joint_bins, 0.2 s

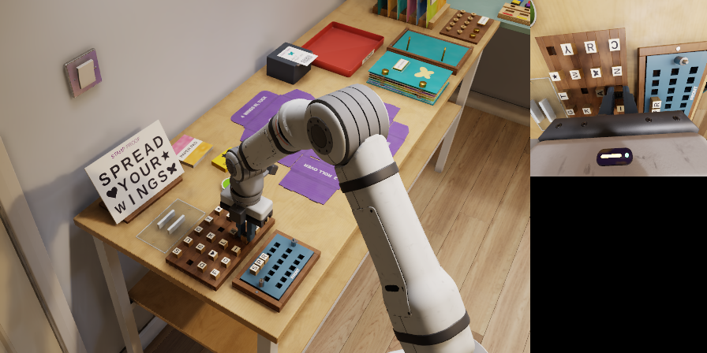R joints 23 40 101 0 39 67, 564 -217 45, 0 0 -100, -100 1 0, 15. Torso joints 478. Base. Camera 99 466 993, 38 -63 -68, -84 -54 2

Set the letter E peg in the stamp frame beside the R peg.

129 116 134 128 134 127 0 128 128 128 128
